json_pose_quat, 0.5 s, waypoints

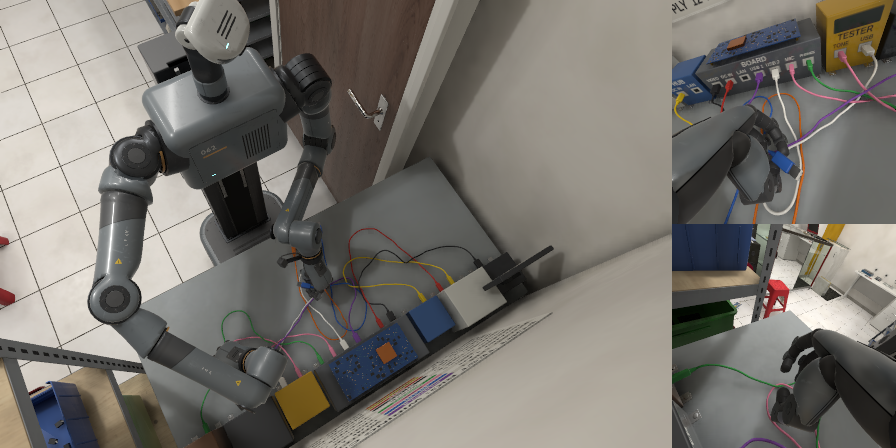R 530 -281 125, 15 -20 -97, -91 -41 -6, 10, tips 17 28 107, 26 65 109, 6 44 75, -13 40 66. L 435 12 41, -8 -32 -94, -94 -29 18, 0, tips 5 -39 105, 24 -53 107, 6 -45 63, -14 -43 57. Base. Camera 674 -149 1342, -26 25 -93, 53 84 7
{"right": {"position": [0.530, -0.281, 0.125], "rotation": [0.041, 0.832, -0.540, 0.120], "gripper": 0.010, "thumb": [0.017, 0.028, 0.107], "index": [0.026, 0.065, 0.109], "middle": [0.006, 0.044, 0.075], "ring": [-0.013, 0.040, 0.066]}, "left": {"position": [0.435, 0.012, 0.041], "rotation": [0.156, 0.800, -0.577, 0.064], "gripper": 0.000, "thumb": [0.005, -0.039, 0.105], "index": [0.024, -0.053, 0.107], "middle": [0.006, -0.045, 0.063], "ring": [-0.014, -0.043, 0.057]}, "base": [0.000, 0.000, 0.000]}

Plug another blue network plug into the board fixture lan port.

{"right": {"thumb": [0.017, 0.028, 0.108], "index": [0.025, 0.065, 0.108], "ring": [-0.013, 0.041, 0.066]}, "left": {"position": [0.399, -0.047, 0.018], "rotation": [0.164, 0.799, -0.575, 0.063], "thumb": [0.022, -0.066, 0.088], "index": [0.023, -0.030, 0.089], "ring": [-0.013, -0.043, 0.057]}}
